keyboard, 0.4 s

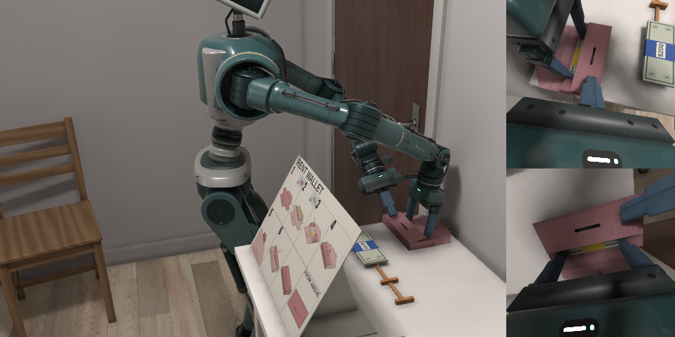R 423 803 1373, -18 98 -7, -21 3 98, 98. L 361 788 1427, 28 71 -64, -95 14 -27, 0. Base. Camera 828, -2 40 92, 100 6 0

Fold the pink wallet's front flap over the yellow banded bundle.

L> f7 k1 q1 l3
